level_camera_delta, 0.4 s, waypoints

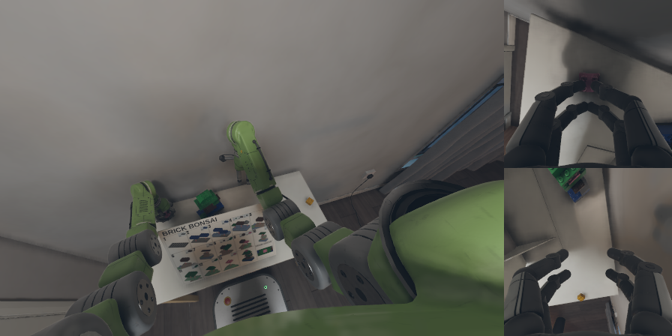R -36 670 452, 0 100 0, -8 0 100, 57, tips 18 -36 146, 18 37 146, -18 36 146, -18 -36 146. L -432 887 348, 0 100 0, 81 0 59, 7, tips 18 11 146, 18 -11 147, -18 -6 144, -18 6 144. Base. Camera 909, 0 81 59, 100 0 0

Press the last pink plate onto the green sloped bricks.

R500500500500500500501i500500500m500500500r500500500 L565365496500498499493t500487494i500520490m500512494r500488494 B500500500
